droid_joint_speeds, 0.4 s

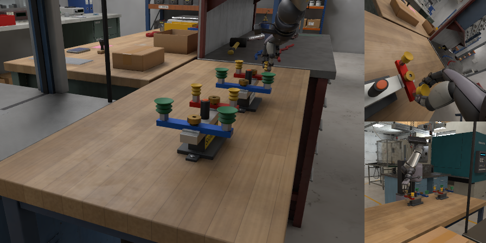R joints 147 -10 -43 130 103 -2 -56, 360 -416 990, 3 -4 -100, 29 -96 4, 16, tips 12 25 104, 20 53 104, 5 54 103, -9 36 47. Torso joints 774. Base. Camera 333 636 1204, 25 -90 -37, -96 -28 2

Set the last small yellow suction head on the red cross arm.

[0.23, 0.15, 0.11, 0.00, -0.12, 0.24, -0.02, 0.98, 0.000, 0.000, 0.000, 0.000, 0.000, 0.000, 0.000, 0.000, 0.000, 0.000, 0.000, 0.000, 0.000, 0.000, 0.000, 0.000]
